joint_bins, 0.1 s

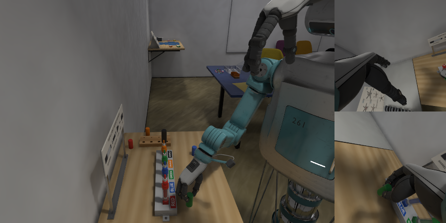R joints 18 12 -21 112 1 -85 25, 483 -170 880, 1 0 -100, 100 -2 1, 18, tips 15 29 124, 24 63 125, 6 62 125. L joints 123 7 -60 75 72 -115 61, 472 28 1383, 0 0 -100, -100 0 0, 96, tips 15 12 123, 21 -106 124, 4 -106 125. Torso joints 350. Base. Camera 834 252 1465, -48 -77 -43, -85 53 -1

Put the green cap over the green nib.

133 133 135 136 138 117 122 8 129 129 128 128 128 128 128 127 128 128 128 128 128 128 128 128 255 128 128 128 128 128 128 128 128 128 128 128 128 128
